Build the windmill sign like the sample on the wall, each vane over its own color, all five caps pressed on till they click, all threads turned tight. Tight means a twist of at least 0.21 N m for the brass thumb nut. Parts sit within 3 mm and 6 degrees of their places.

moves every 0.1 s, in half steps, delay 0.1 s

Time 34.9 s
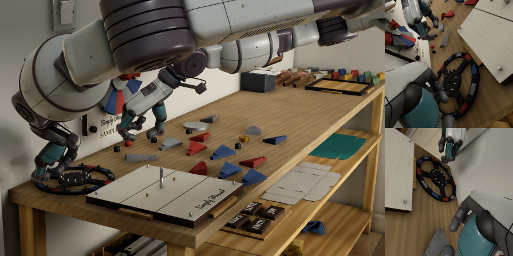C515 R465621642486595528412502452016t524532633i526582635m509554593e597546685 L421626584464592516460500408014t524466633i526418635m509446593e484527468

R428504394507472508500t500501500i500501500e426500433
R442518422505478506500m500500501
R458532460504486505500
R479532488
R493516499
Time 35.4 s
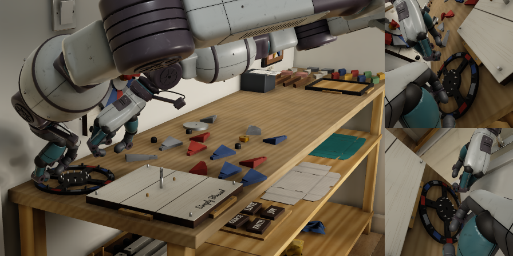C515 R448625619476592530424501435014t524534633i526582635m508554593e580547669 L421626584464592516460500408014t524466633i526418635m509446593e484527468

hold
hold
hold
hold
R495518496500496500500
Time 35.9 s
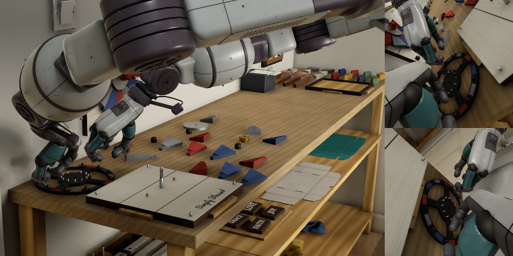C515 R447627619475592530424501435014t524534633i526582635m509554593e579548668 L421626584464592516460500408014t524466633i526418635m509446593e484527468

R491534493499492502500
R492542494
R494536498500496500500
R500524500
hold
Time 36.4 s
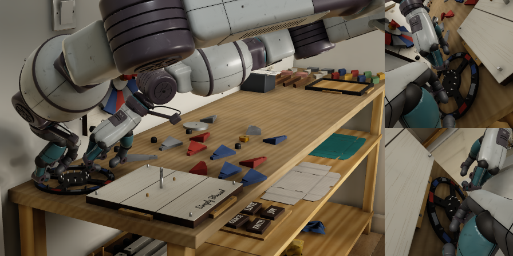C515 R446634618473592528427500432014t524534633i526582635m509554593e578552665 L421626584464592516460500408014t524466633i526418635m509446593e484527468

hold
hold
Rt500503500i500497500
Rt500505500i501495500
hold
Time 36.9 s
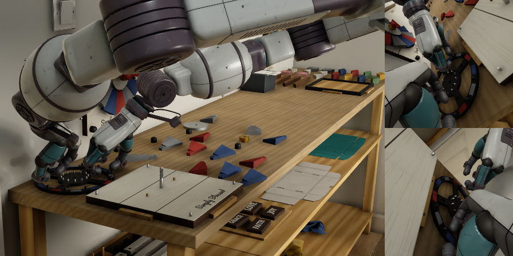C515 R446635618473592528427500431012t524536633i526581635m509554593e578552664 L421626584464592516460500408014t524466633i526418635m509446593e484527468

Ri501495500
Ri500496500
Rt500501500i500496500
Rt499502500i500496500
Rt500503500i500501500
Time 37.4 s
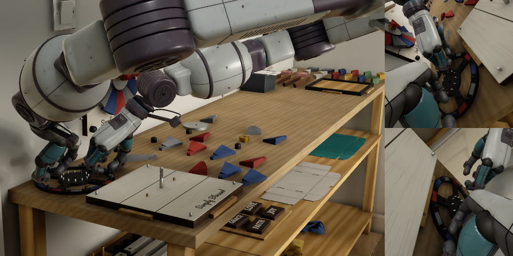C515 R446635618473592528427500431004t525540633i527574635m509554593e578552664 L421626584464592516460500408014t524466633i526418635m509446593e484527468

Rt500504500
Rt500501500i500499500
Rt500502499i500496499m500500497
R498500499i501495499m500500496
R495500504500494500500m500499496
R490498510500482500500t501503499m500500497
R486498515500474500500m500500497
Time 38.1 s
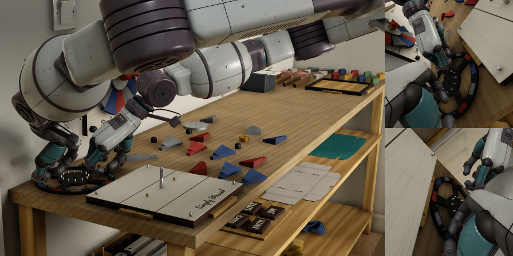C515 R445635618473592528428500430002t524541633i527573635m509554589e578552664 L421626584464592516460500408014t524466633i526418635m509446593e484527468

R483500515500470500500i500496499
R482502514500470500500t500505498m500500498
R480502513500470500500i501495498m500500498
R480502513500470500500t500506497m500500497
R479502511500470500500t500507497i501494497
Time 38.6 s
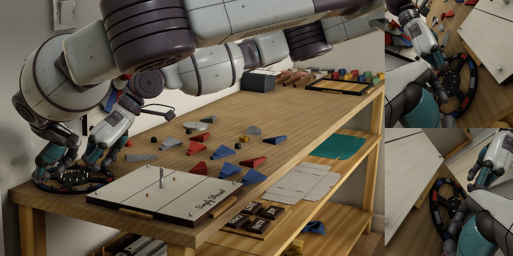C515 R441634621467592521448500415002t525541633i527572635m509554586e575553660 L421626584464592516460500408014t524466633i526418635m509446593e484527468

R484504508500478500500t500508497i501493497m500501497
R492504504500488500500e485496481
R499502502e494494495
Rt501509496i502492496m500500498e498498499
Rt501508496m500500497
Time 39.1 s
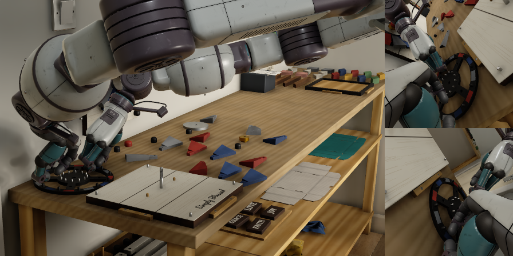C515 R438634623464592515462500408002t524542634i527572636m509555582e571554653 L421626584464592516460500408014t524466633i526418635m509446593e484527468

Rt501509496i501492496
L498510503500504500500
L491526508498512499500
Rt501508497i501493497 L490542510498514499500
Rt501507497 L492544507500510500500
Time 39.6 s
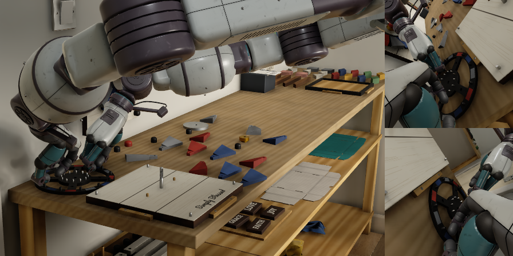C515 R438634622464592515462500408002t524542634i527572635m509555579e571554653 L421628585465592517457500410014t524466633i526418635m509446593e483529470

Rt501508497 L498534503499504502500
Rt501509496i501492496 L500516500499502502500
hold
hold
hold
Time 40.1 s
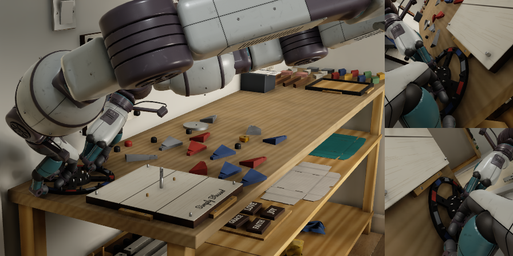C515 R438634623464592515462500408002t524542634i527572635m509555579e571554653 L420635586465592518453500412014t524466633i526418635m509446593e483533474

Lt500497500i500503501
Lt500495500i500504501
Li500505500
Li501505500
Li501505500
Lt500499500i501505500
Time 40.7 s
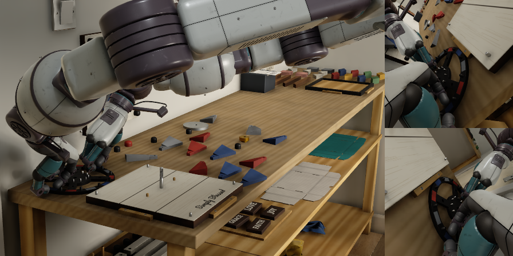C515 R438634623464592515462500408002t524542634i527572635m509555579e571554653 L420635586465592518453499412007t524462633i526423635m509446593e483533474

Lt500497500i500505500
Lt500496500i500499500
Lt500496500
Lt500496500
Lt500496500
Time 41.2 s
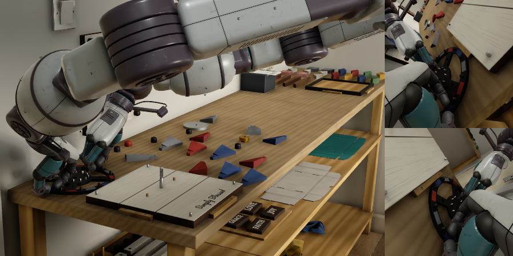C515 R438634623464592515462500408002t524542634i527572635m509555579e571554653 L420635586465592518453499412002t524458634i527425635m509446593e483533474

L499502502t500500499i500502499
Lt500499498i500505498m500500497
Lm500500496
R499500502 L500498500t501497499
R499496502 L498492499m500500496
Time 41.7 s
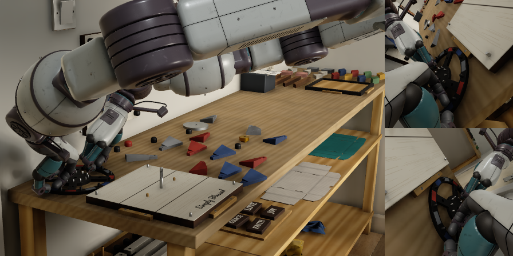C515 R438634623464592515462500408002t524542634i527572635m509555579e571554653 L420635586465592518453499412001t524457633i527426635m509446590e483533474

R500488500 L498484499t501496498m500500496e498486496
R500478500t501507497i501494497m500501499 L500474500m500500496e496482495
R500478500t501506497 L500476500m500500496e499486494
R500488500 Li501505498m500500496e500494497
R500496500t501504498i501496498 L500498500t500497499i501504498m500500496
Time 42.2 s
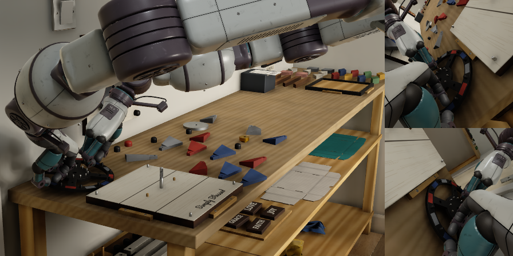C515 R438631623464592515462500408002t524542634i527572636m509556578e572553655 L420630586465592518453499412001t524457633i527426635m509446584e482531473

Rm500499501 Lm500499497
hold
hold
R508480496 L508480496
R515460491498502499500 L513460493500502497500
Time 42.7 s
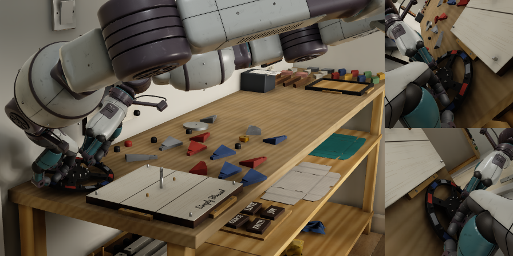C515 R438630623464592515462500408002t524542634i527572636m509555579e572552655 L420630586465592518453499412001t524457633i527426635m509445580e482530473

R527444485496504495500t501505498e516464545 L521446489499504494500
R540446478496506489500i501495497 L531450486496508489500
R551450474495510486500i500496499 L536454483494510488500m500500499
R552454472493510487500t500502499i500497500 L537456481494510485500t500498499i500502500
R547460475493510487500t499499501i499502502m500499514 L535462484495510486500t500497499i500502500
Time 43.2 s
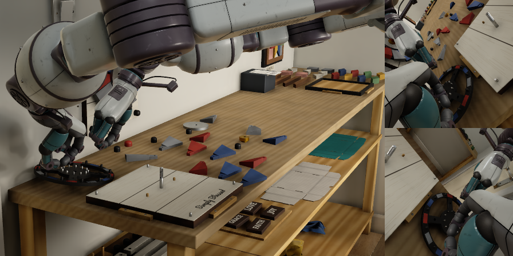C515 R447618618471595515456501410000t525546632i528567633m509555579e576544666 L427618582472595517448500414000t524454632i528429633m509445579e484525467

R539468479494508488500t499502502i500499502 L528470486494510488500t500500501i500500502m500501514
R523482487t499503502i500498502 L516484492t500498502i500502502m500501514
Rt500504501 L505494496t500498502i500503502
R500502500498500499500t500501499i500499499 Lt500496501i500505500
Rt501505497i501495497m500500498 Lt500499499i500502499
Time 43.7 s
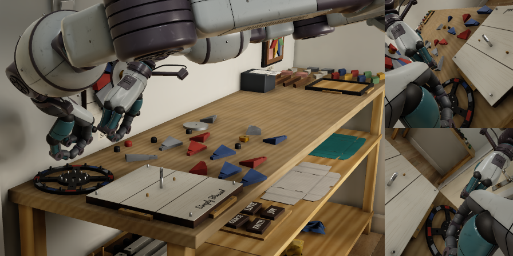C515 R454613614478597513452501412000t524549634i528566636m509554593e579540672 L432613580479597515444501417000t524451633i527432636m509446593e484523465

Rt500503498i500497498m500499496 Lt500495497i501505497m500500498
Rt500502499 Lt500498499i500503499m500501496
R495506504t500501500i500499500m500500498 L496508502500498500500t500499500i500501500m500500497
R483518509500498500500t500494501i499507500m500500501 L485522506500492500500t500506501i499493500m500500499
R473530515t500487502i498515500m500500503 L476534512500488500500t500513502i498486500m500500503
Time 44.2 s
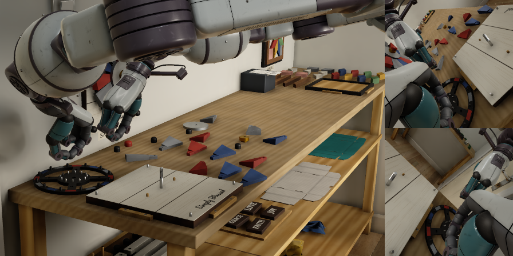C515 R453613615478597512452500412000t524549633i528566636m509554589e579540672 L432614580479597515445501417000t524451633i528434636m509446590e484523465

R468534516502496501500t500486501i498516500m500500503 L472540514499486502500t500514501i498485500m500500503
R467532517t500490499m500501502 L470540512499486502500t500510500
R469532517500496503500t500496499 L473538512499486502500
R469532517i500501500 L473536512499486502500t500502499
R468532518502496501500m500500501 L476534512499488502500
